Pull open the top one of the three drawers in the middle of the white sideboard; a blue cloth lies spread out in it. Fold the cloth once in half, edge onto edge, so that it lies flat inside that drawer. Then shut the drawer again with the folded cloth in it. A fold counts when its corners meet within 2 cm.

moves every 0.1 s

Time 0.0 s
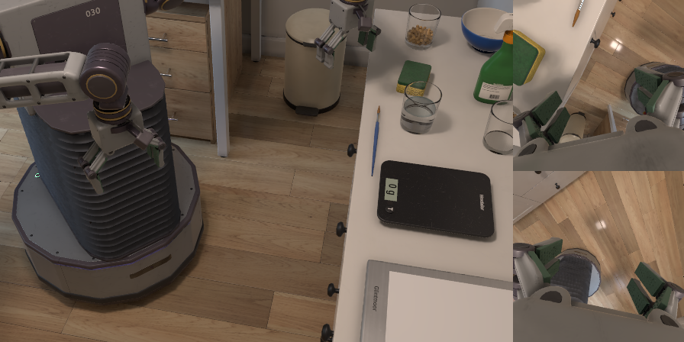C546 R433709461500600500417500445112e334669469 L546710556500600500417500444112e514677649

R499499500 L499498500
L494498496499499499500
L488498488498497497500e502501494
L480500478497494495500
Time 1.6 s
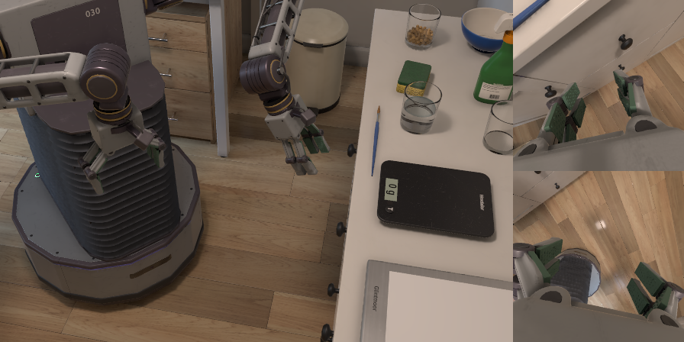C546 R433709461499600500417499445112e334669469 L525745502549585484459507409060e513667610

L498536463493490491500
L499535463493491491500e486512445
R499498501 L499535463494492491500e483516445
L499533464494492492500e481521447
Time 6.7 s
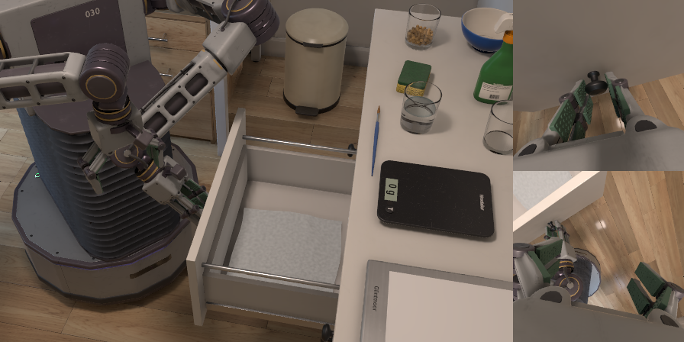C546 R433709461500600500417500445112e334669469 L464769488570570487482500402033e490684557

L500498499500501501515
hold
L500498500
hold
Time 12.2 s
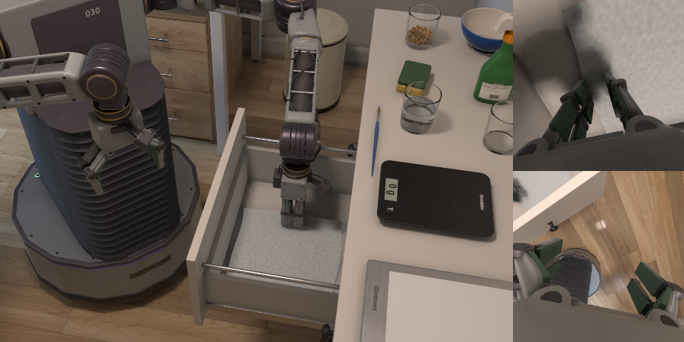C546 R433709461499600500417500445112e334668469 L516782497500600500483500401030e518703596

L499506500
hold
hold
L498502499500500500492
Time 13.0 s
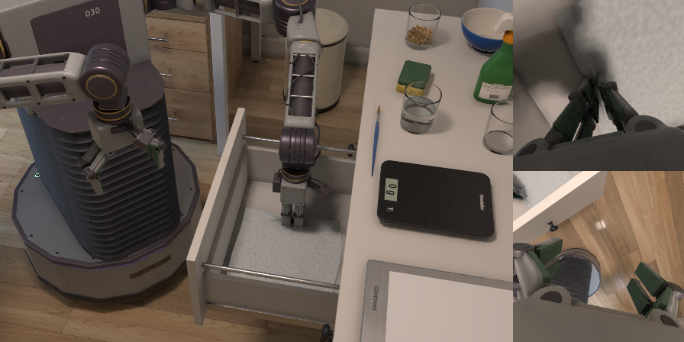C546 R433709461499600500417500445112e334668469 L516783495500600499483499401009e517703594

L498502497500500500495
L499502498
hold
hold
L499500500
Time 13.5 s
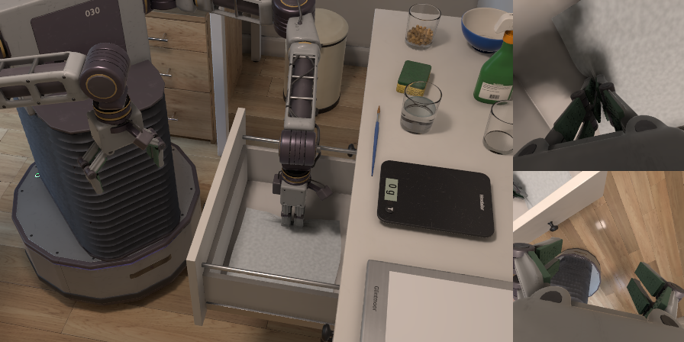C546 R433709461500600500417500445112e334668469 L516783494500600499484499401005e517704593

L497492495499501500490
L496483488
L493479476498501501500
L490481465497500501500e487496470
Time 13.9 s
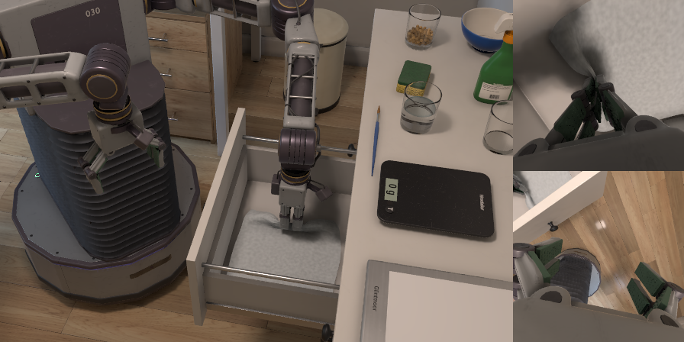C546 R433709461499600500417499445112e334668469 L514777486498600497482497402004e515703589

L489489460497500500500e481498464
L489493458496501500500
L489496457496501500500
L489498457496501500500
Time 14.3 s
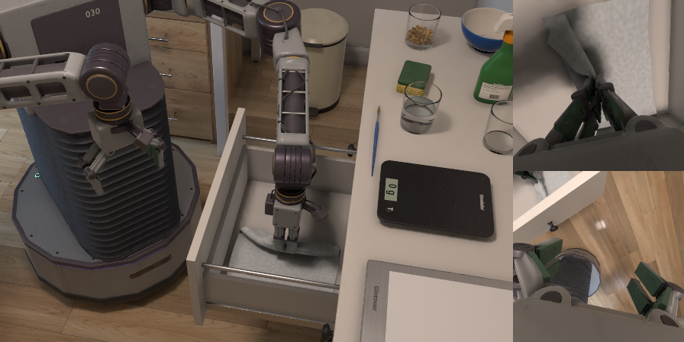C546 R433709461499600500417500445112e334669469 L510775467498600493482493402004e507703574

L489501458496501500500
L490503460496500500500
L491504467496500500500
L493504475
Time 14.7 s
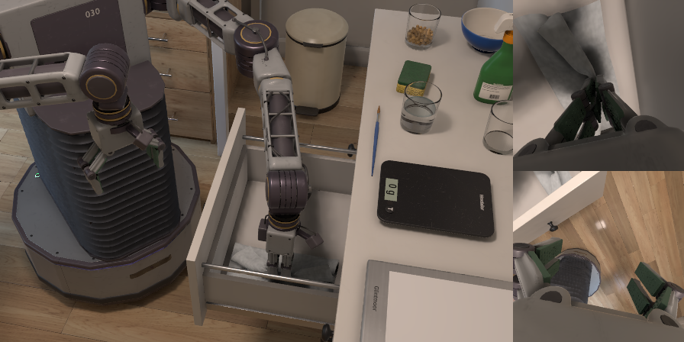C546 R433709461500600500417500445112e334669469 L507777451497599489481489402004e494707558

L497502486
hold
hold
hold
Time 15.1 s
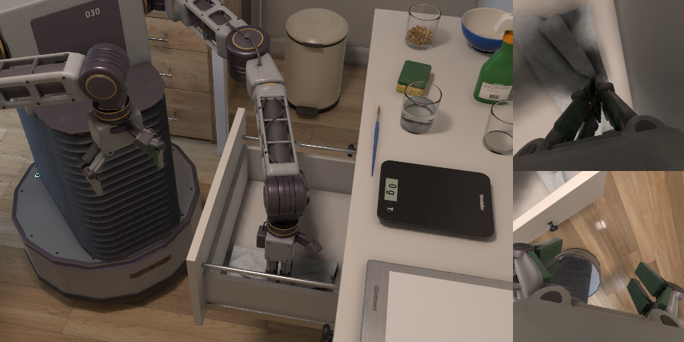C546 R433709461500600500417500445112e334669469 L506777448498599488481488403004e489708554

L500499502499500500500
hold
hold
L499498501
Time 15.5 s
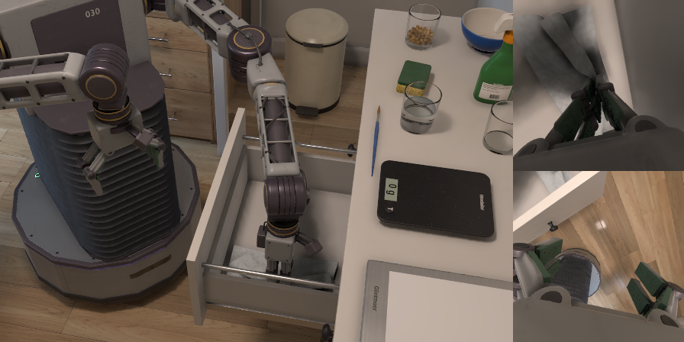C546 R433709461500600500417500445112e334669469 L507778449498599488481488403004e490708555

L499498501500500500526
hold
hold
hold
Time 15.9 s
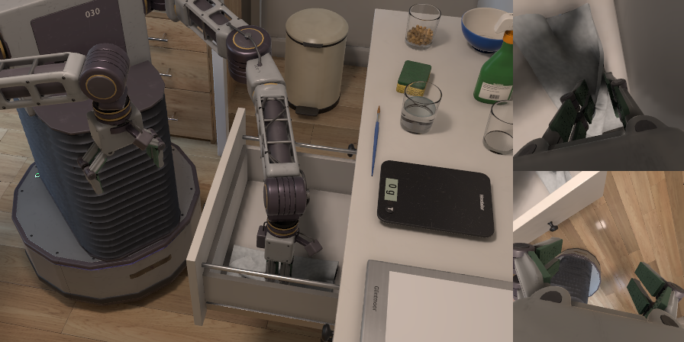C546 R433709461500600500417500445112e334669469 L506778448498599488481488403030e490708554

hold
hold
L499497499498501500500
L498496494495501501500
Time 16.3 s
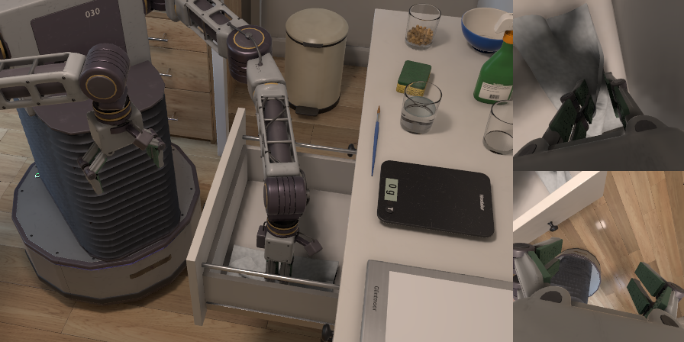C546 R433709461500600500417500445112e334669469 L506777448497599486480486403030e490708555

L497491490492500501500
L496482490491500501500
L497469497493500501500e510486506
Re503501500 L498459508498500500500
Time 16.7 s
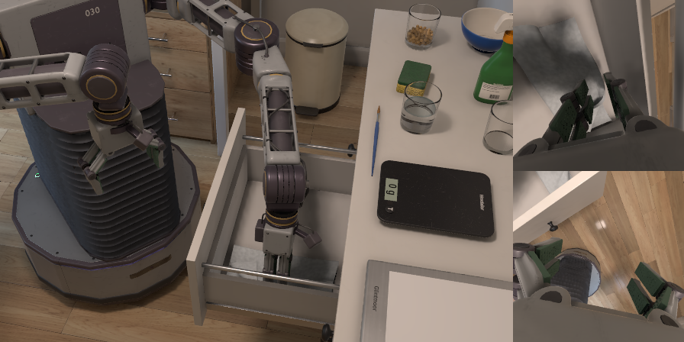C546 R433709461500600500417500445112e334668469 L505768445496597476481476405030e494705558

L498454519502500498500e514477513
L496461530507500497500e513478515
L497457531508500496540e509473511
L498457528509499496540
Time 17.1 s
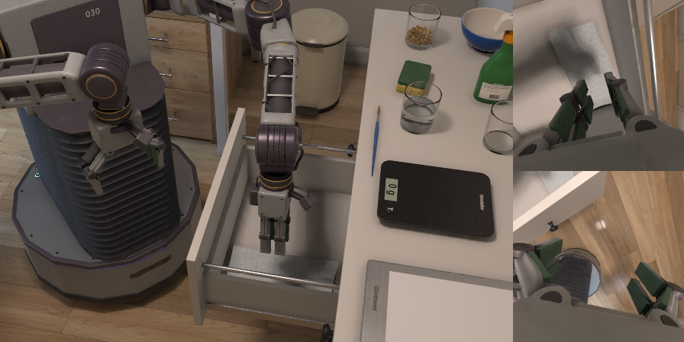C546 R433709461500600500417500445112e334668469 L504750456501599484480485403037e501694566

L501455522509499496540
L503456516509500497535
L504462512508500497500
L502471508506499498500
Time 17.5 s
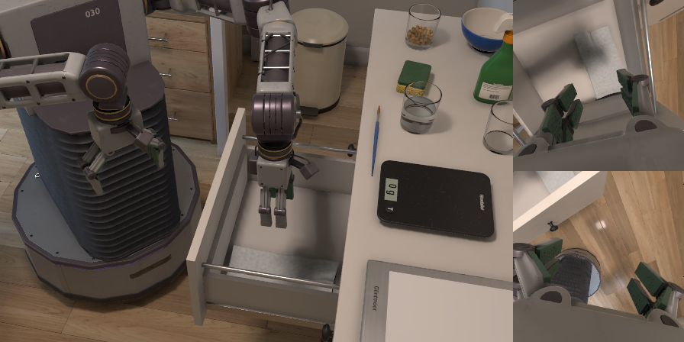C546 R433709461500600500417500445112e334668469 L505734462506600496480497402071e499685566

L501482505504499498500
L500492503502500499500
L500498502
hold
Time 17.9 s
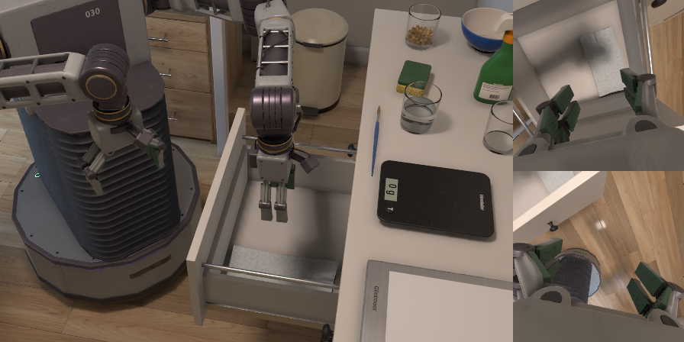C546 R433709461500600500417500445112e334668469 L505731463507600498481500402080e498684565

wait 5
L500499501
hold
hold
hold
L492496507499500499460e503496504
L483494514499500498460e507491509
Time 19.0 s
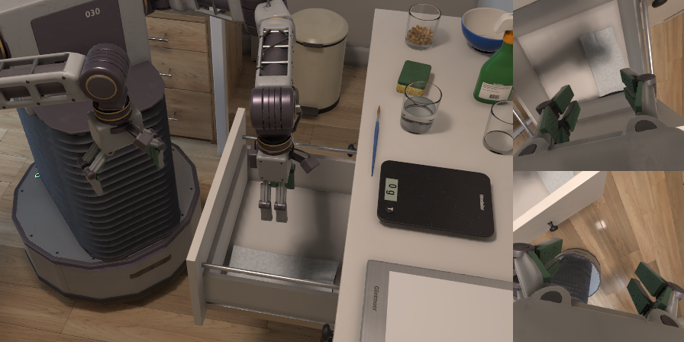C546 R433709461500600500417500445112e334668469 L504731464507600498481499402077e499683566

L474490521499500496460e510491515
L467489526499500495460e510490515
L460489529499500494460
L456490531499500494477
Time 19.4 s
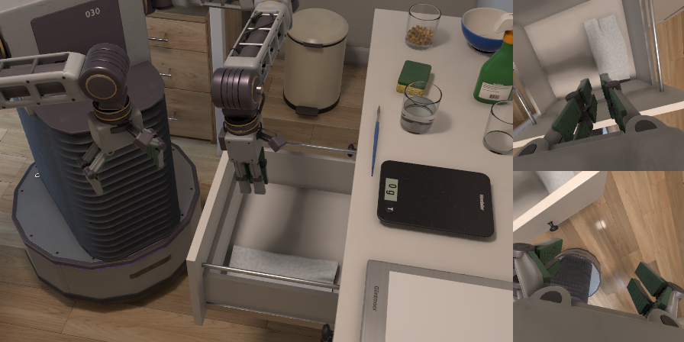C546 R433709461500600500417500445112e334668469 L491727473515599496481499402011e503677574

L453493531499500494500
L453497530499500494500e499491504
L453502529500500494500e496490500
L456508527500499494500
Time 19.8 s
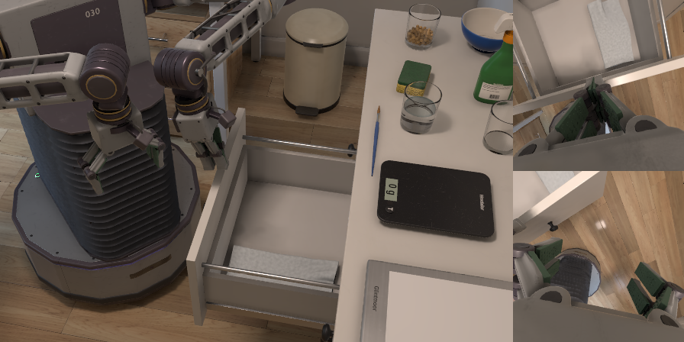C546 R433709461499600500417500445112e334668469 L470727486525597494481499402000e504673578

L469523519499499493500
L484540511499500493500
L498544504499500494500e498513490
L507536500499500495500e499511493
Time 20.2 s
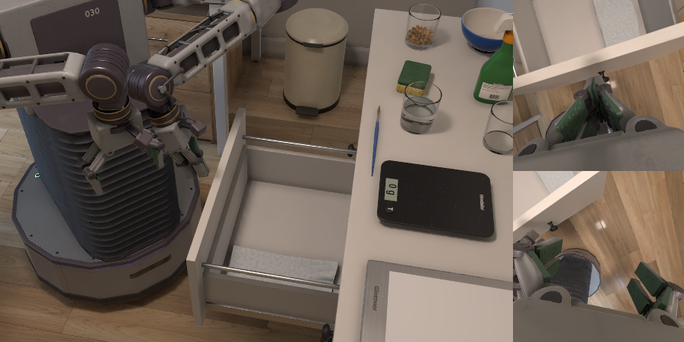C546 R433709461500600500417500445112e334668469 L462741491535593493481500402000e503676575

L515521497499500496500e501507498
L523509496499500496500
L532503494499500495500
L541503492499500494500
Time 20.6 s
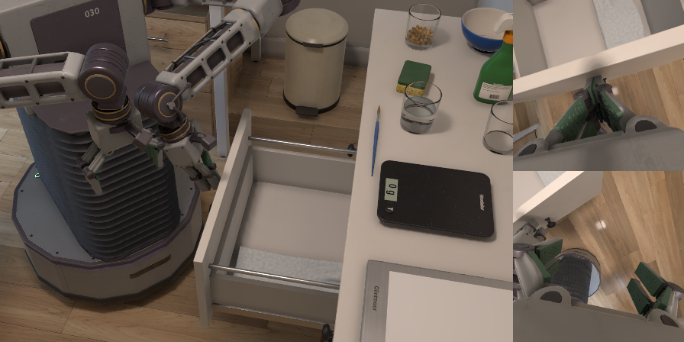C546 R432709461500600500417500445112e334668469 L471748489541591492481500402000e504677575

L547503490498500494500
L551502490498500493500e506502508
L553501490498500492500e505501507
L552501490498500492500e505503506
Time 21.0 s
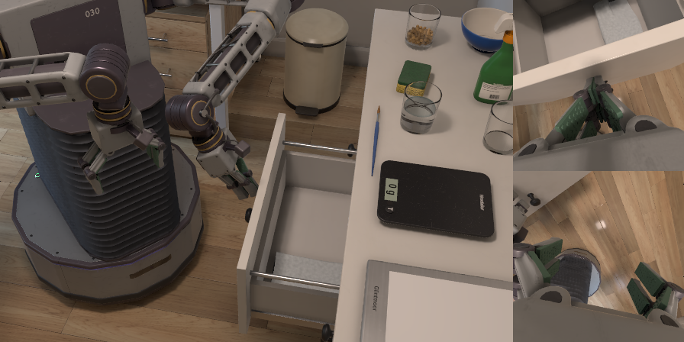C546 R433709461500600500417500445112e334668469 L492749485551586490481500402000e507678579

L551501490498500493500e504505504
L552502490498500493500e503505503
L552501489498500494500
L551500489499500495500
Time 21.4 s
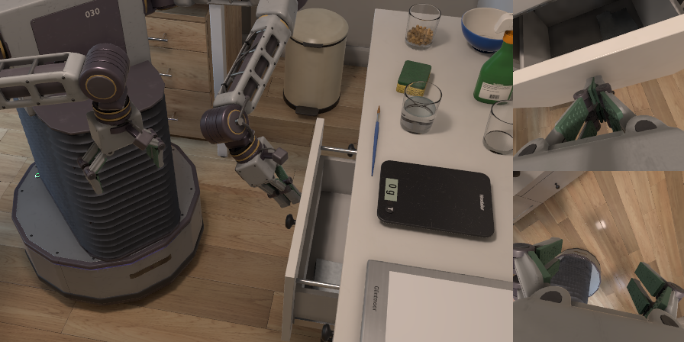C546 R433709461500600500417500445112e334669469 L515750481559580489481500402000e508680582

L549499490
L545499491
L537498493e500505498
L528498495e499503496
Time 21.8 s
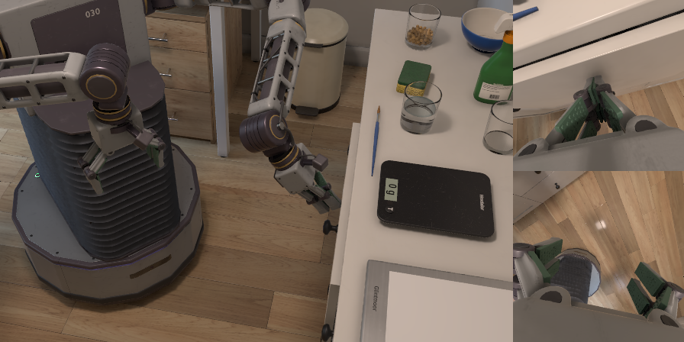C546 R433709461500600500417500445112e334669469 L534751477560579489481500402000e509683582

L520498496e499504497
L514498497e499505497
L507499499e498502496
L505498499e499503497
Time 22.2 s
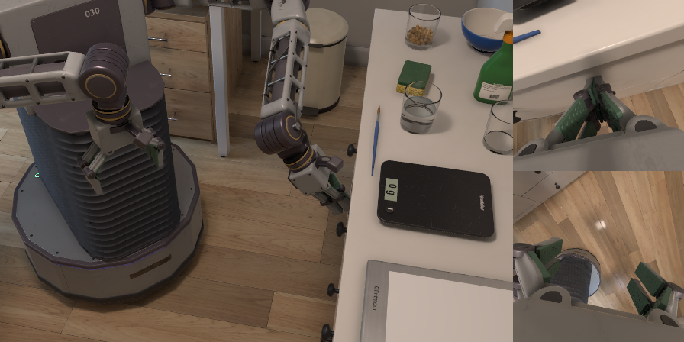C546 R432709461500600500417500445112e334668469 L540750476560579489481500402000e509683581

Le499503497
hold
R500499501
L503498499
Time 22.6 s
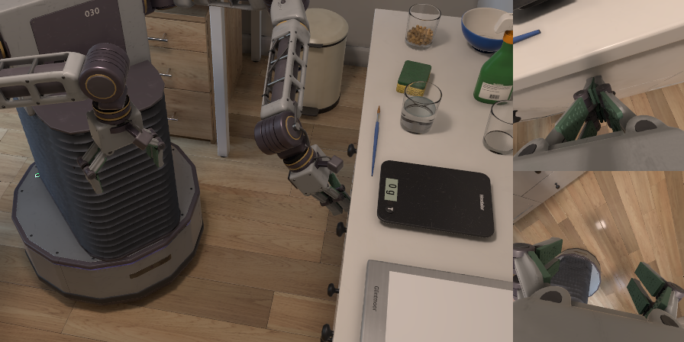C546 R432709461500600500417500445112e334668469 L540750476560579489481500402000e509683581

L492498502
L477496505499500500540
L460491509500500503540
L451484511501500505540e498489502
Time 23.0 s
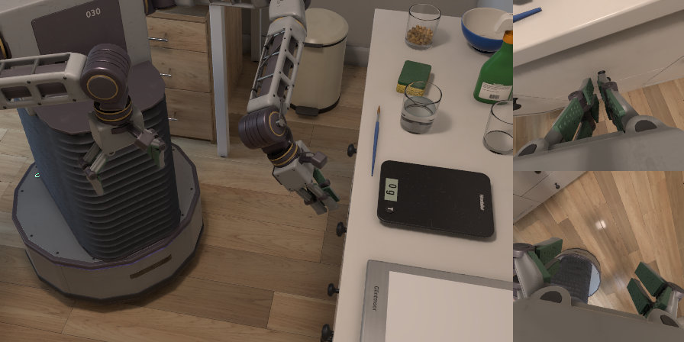C546 R433709461499600500417500445112e334668469 L529749478558581488481499402020e510682583

R499498501 L449480512502500507540e497488501
L453479510502500507540e496490499
L464484508502500506540e497494498
L475488506502500505540e497496497
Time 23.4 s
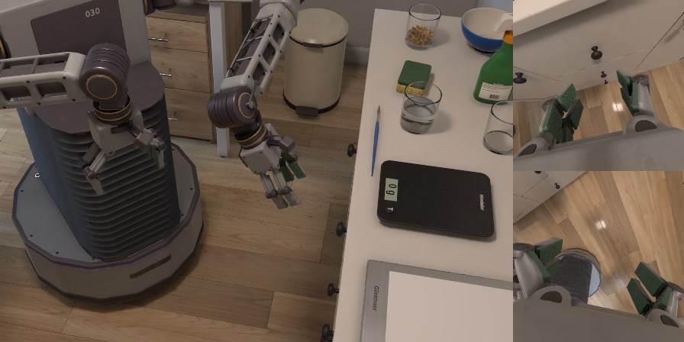C546 R433709461500600500417500445112e334668469 L511741481551585490481500402080e509677584

R499498501 L487493504501500503540
L494497502500500501523
hold
L499498500
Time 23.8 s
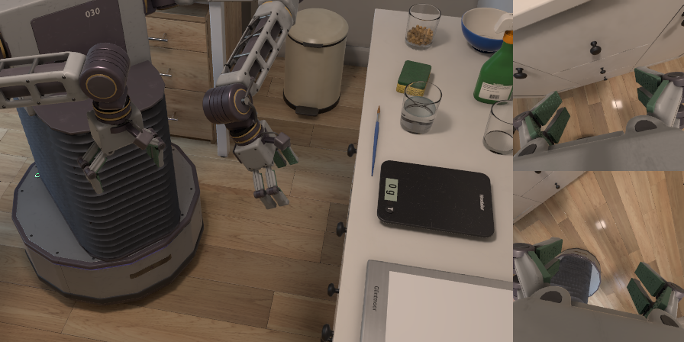C546 R433709461500600500417500445112e334668469 L509741482549586490481500402112e509676584

hold
hold
hold
hold
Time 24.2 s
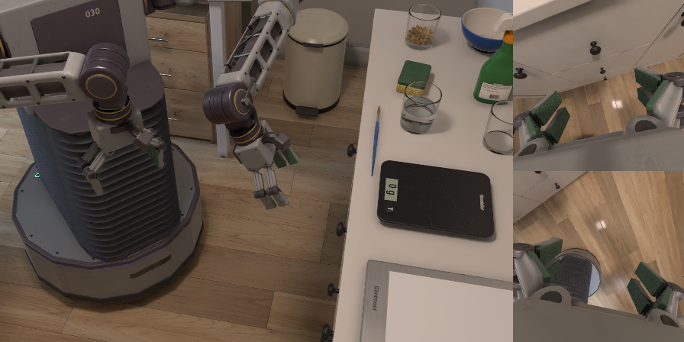C546 R433709461500600500417500445112e334668469 L509741482549586490481500402112e509676584

hold
hold
hold
hold
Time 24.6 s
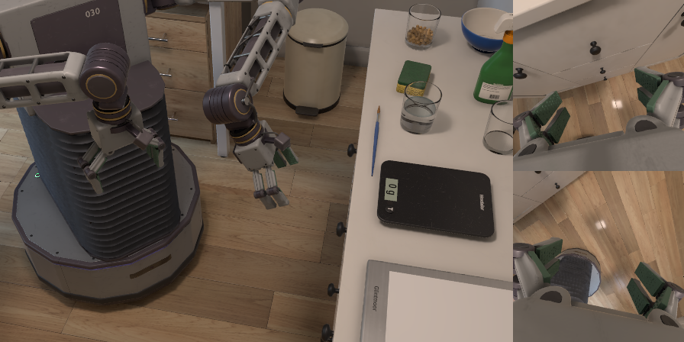C546 R433709461500600500417500445112e334668469 L509741482549586490481500402112e509676584

done
